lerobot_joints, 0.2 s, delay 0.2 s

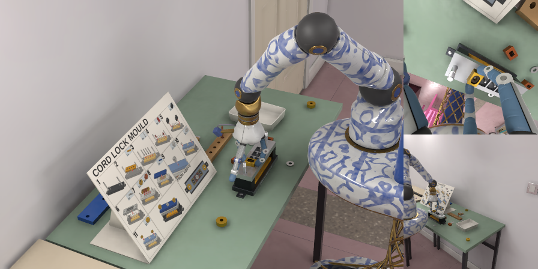R joints -69 43 -53 128 58 39 64, 383 143 86, 0 -1 -100, -1 -100 1, 93, tips 0 -117 123, 22 10 150, -22 9 150. Torso joints 584. Base. Camera -223 1465 1209, 41 -71 -57, -88 -47 -5
{"j1.pos": -69.1, "j2.pos": 43.0, "j3.pos": -53.0, "j4.pos": 127.9, "j5.pos": 58.0, "j6.pos": 39.2, "j7.pos": 63.9, "grip.pos": 66, "thumb_x.pos": 0.0, "thumb_y.pos": -116.6, "thumb_z.pos": 122.9, "index_x.pos": 22.1, "index_y.pos": 9.6, "index_z.pos": 150.1, "middle_x.pos": -21.6, "middle_y.pos": 9.4, "middle_z.pos": 150.3, "t1.pos": 584.4, "forward.pos": 0.0, "left.pos": 0.0, "turn_left.pos": 0.0}

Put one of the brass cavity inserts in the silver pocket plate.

{"j1.pos": -68.8, "j2.pos": 43.2, "j3.pos": -52.6, "j4.pos": 127.8, "j5.pos": 58.3, "j6.pos": 39.1, "j7.pos": 63.6, "grip.pos": 68, "thumb_x.pos": 0.0, "thumb_y.pos": -118.6, "thumb_z.pos": 120.9, "index_x.pos": 29.1, "index_y.pos": 13.6, "index_z.pos": 150.1, "middle_x.pos": -28.6, "middle_y.pos": 13.4, "middle_z.pos": 150.3, "t1.pos": 584.2, "forward.pos": 0.0, "left.pos": 0.0, "turn_left.pos": 0.0}
